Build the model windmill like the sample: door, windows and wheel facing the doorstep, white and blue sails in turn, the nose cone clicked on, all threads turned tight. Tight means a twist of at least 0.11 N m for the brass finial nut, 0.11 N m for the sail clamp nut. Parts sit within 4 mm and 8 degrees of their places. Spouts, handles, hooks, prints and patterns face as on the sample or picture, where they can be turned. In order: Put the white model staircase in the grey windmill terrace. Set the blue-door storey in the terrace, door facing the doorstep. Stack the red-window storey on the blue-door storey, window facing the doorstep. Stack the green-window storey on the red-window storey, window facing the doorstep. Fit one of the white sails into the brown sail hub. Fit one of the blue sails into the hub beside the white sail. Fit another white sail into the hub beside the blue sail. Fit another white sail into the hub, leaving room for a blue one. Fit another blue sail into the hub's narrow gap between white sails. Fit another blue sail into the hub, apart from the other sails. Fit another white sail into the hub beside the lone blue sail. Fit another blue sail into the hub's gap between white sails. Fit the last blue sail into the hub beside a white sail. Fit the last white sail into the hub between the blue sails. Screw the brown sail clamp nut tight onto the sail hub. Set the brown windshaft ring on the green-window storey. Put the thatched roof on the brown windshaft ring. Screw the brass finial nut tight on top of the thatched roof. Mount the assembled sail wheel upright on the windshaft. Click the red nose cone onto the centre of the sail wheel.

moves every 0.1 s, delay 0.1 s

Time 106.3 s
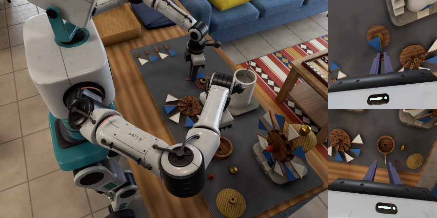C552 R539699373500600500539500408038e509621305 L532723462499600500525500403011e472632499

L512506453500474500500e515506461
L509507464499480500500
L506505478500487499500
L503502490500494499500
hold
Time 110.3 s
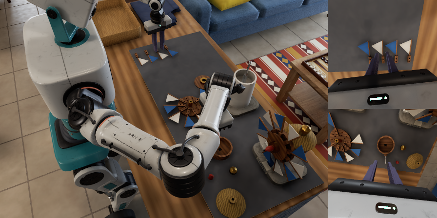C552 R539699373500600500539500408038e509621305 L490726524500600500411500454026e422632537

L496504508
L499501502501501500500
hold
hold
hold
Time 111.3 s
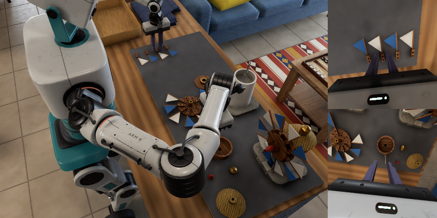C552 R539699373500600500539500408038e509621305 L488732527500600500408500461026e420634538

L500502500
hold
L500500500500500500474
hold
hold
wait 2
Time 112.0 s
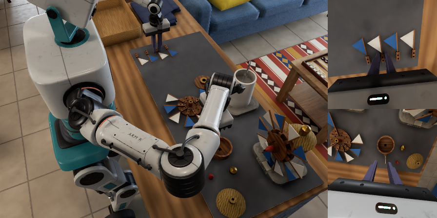C552 R539699373500600500539500408038e509621305 L488733527500600500408500461011e421635538

hold
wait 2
L501493498500499500500
L503486495500496500500
L510482482500484500500e509489497
L517483467499472500500e519487494
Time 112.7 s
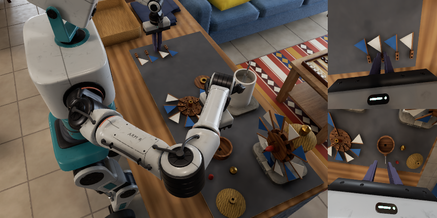C552 R539699373500600500539500408038e509621305 L489729525500600500410500455011e420634538

L522487459500465500500e528490491
L524492456500462500500e533493488
L524496454499461500500e536495485
L524498454499460500500e535495483
L524500454500460500500e537495479
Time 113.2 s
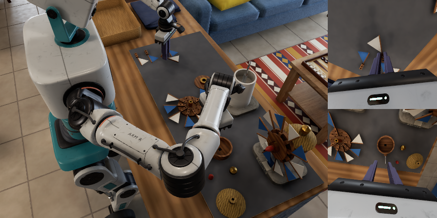C552 R539699373500600500539500408038e509621305 L502723501500600500460500408011e436629532

L524500455500460500500
L524500455500460499500
L525500454499460499500
L524500454499461500500e532498469
L524500455500461500500
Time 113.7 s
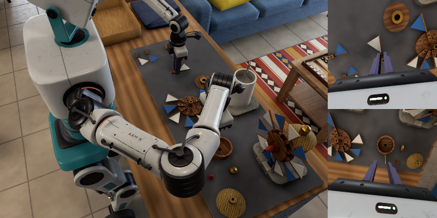C552 R539699373500600500539500408038e509621305 L515723475499600500535500406011e457628518

L525500455500460499500
L524501455500460499500
L523504457500462499500e524504461
L521506460500465499500e520505462
L516506471499474499500e514505471
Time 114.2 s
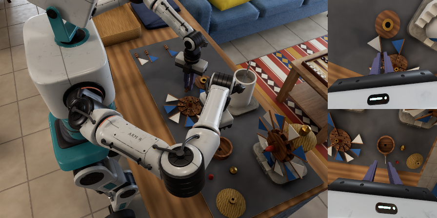C552 R539699373500600500539500408038e509621305 L528725450499600500589501454011e473629496

L510505482499484499500e507504483
L505502492499492499500e503504494
L501500498500498500500
hold
hold
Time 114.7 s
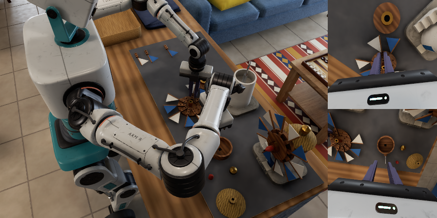C552 R539699373500600500539500408038e509621305 L531726443500600500597500475011e477631487

hold
L500504501
L500508501
L500509501
L500508500
L500505500
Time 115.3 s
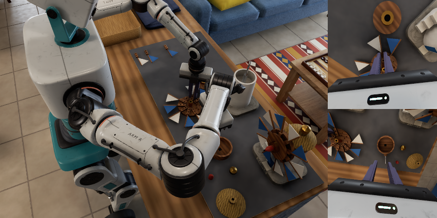C552 R539699373500600500539500408038e509621305 L531729444500600500597500475011e477633487

hold
hold
L500501500500501500510
L500501500500501500503
L500497500
L500490500
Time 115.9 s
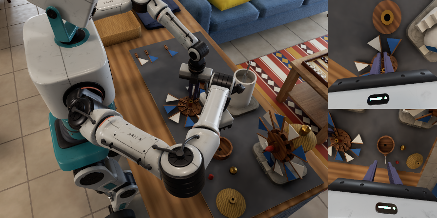C552 R539699373500600500539500408038e509621305 L531730444500600500597500474011e477634487

L497483509500497499500
L491482526500494500500
L486487539500492500512e483482531
L484493546500491500500
L483497548500490501500
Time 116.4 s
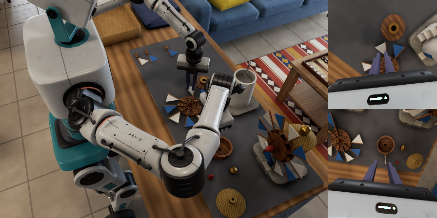C552 R539699373500600500539500408038e509621305 L528723454501600500598499481014e472627496

L482500550500490501500
L482500550500490500500e474494531
L482500549500490500500e474495528
L483500549500490501500e474497525
L482500550500490501500
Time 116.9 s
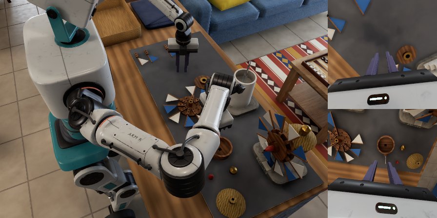C552 R539699373500600500539500408038e509621305 L519722481501600500600499501026e458623515

L482500549500490501500e471506525
L482500549501490501500e470511524
L483502549501489500500e473508519
L483504549500489500500e475504515
L484507548500490500500e476510514
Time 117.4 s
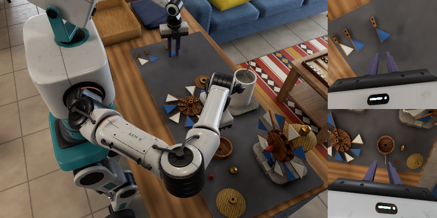C552 R539699373500600500539500408038e509621305 L509722509500600500598500521026e442626528

L484511546501491500500e478517513
L486512538501493500500
L491509525500495500500
L496505513500497500500
L499502505
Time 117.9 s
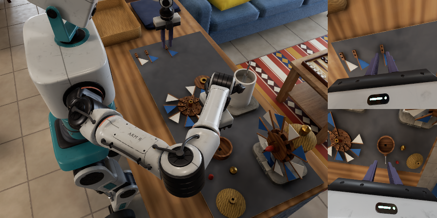C552 R539699373500600500539500408038e509621305 L501727531500600499593500536026e431632535

L500500501
hold
hold
hold
L501505499501499500500
L501510499501498500500
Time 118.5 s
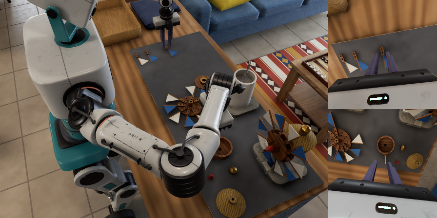C552 R539699373500600500539500408038e509621305 L501728533500600500593500537026e431633535

L501511499500498501500
L501510500
L501506500
L500502501
hold
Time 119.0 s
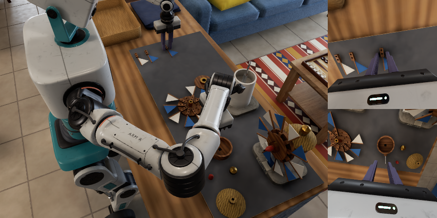C552 R539699373500600500539500408038e509621305 L502733533499600500592500539026e433635534

L500500500500500500474
hold
hold
hold
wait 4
L500493498500502500500
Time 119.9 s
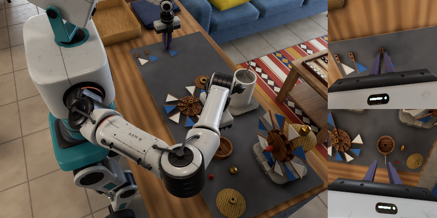C552 R539699373500600500539500408038e509621305 L502733533499600500592500539011e433635534

L501485494500506500500
L506482479500522499500e503489498
L510483463500538500500
L512487455500546501500
L513492452500549501500
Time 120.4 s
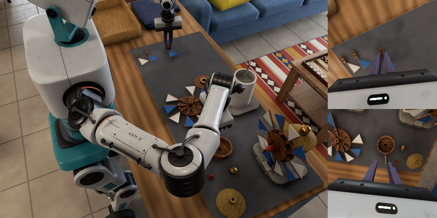C552 R539699373500600500539500408038e509620305 L504725523500600501600500507011e434631533

L512497452500549500500e521497489
L512500452499549500500e523498487
L513500452499549500500e525501485
L513500452499549500500e526502483
L513500452500549500500e526501481
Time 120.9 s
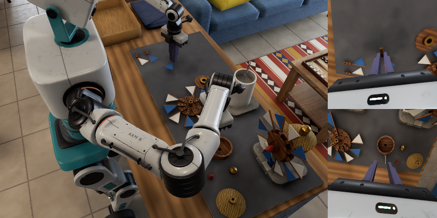C552 R539699373500600500539500408038e509621305 L511723496500600500563500423011e447630526

L513500452500549500500e526502479
L512500452499549500500e525504478
L513500452499549500500e524504476
L513500453500549499500e525506473
L513501453500549500500e524507471
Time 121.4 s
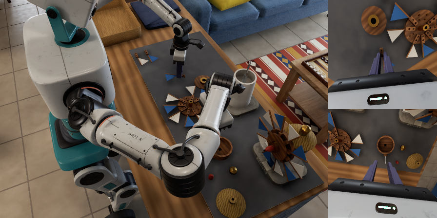C552 R539699373500600500539500408038e509621305 L517723469500600500473500404011e462632513

L512503454500548500500e523508469
L511506457499545499500e519508471
L508506468499534499500
L506504480500521500500
L502503491500510500500
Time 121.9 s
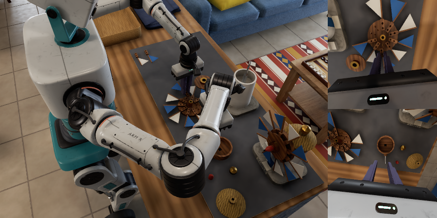C552 R539699373500600500539500408038e509620305 L523725446500600500410500456011e473636497

hold
L500500500
hold
hold
L500503501500501500500
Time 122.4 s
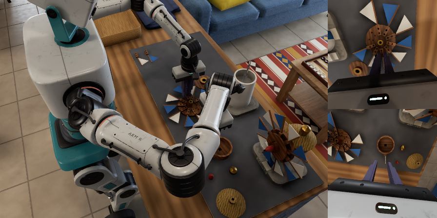C552 R539699373500600500539500408038e509620305 L524726443500600500407500464011e474637495

L500506502
L500508501
L500508500
hold
hold
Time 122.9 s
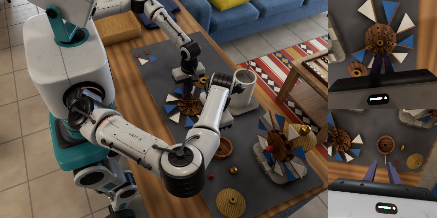C552 R539699373500600500539500408038e509620305 L524730444500600500406500465011e474639495

L500500500
hold
L500500500500500500510
L500500500500500500503
L500499500
L500493500
L498486503
L490483515
L482485529500500500512e483483528
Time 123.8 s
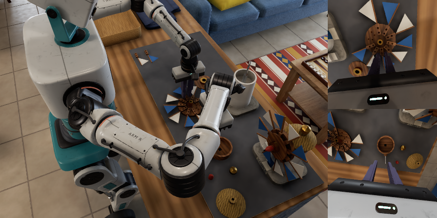C552 R539699373500600500539500408038e509620305 L523726444500600500406500465014e473638496

L476491538e476485535
L473496542
L472499543500499501500
L472500543
L472501543
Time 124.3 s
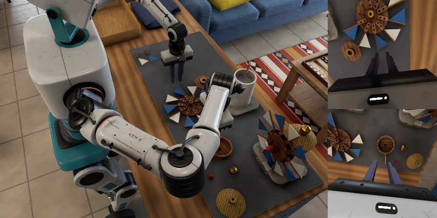C552 R539699373500600500539500408038e509621305 L511722465500600500407500464026e459632515

L472500543501499500500e464496527
L472500543e461495525
L472500543e459500523
L472500544500499501500e456502521
L472501544e456501517
